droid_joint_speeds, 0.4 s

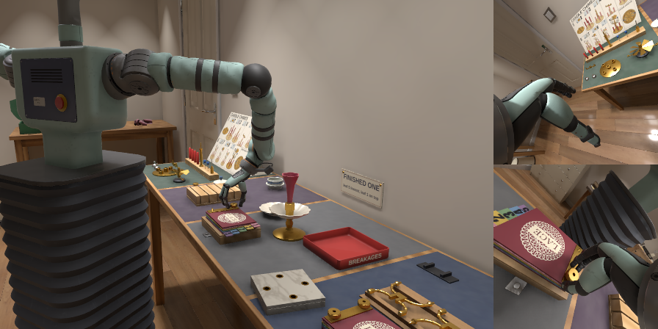R joints 56 79 -101 95 -72 70 26, 264 -384 866, 0 0 -100, -72 70 0, 29, tips 13 18 104, 18 60 105, 3 60 105. L joints -67 106 56 121 85 -47 55, 379 413 1104, 0 0 -100, -100 0 0, 81, tips 13 10 103, 18 -89 104, 3 -90 105. Torso joints 358. Base. Camera -793 -1026 1289, 85 48 -23, 49 -87 0

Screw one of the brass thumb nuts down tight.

[0.48, -0.37, -0.48, 0.22, -1.07, 0.49, -0.93, 0.64, 0.000, 0.000, 0.000, 0.000, 0.000, 0.000, 0.000, 0.000, 0.000, 0.00, 0.00, 0.00, 0.00, -0.01, 0.00, 0.00, 0.00, 0.000, 0.000, 0.000, 0.000, 0.000, 0.000, 0.000, 0.000, 0.000, 0.002, 0.000, 0.000, 0.000]
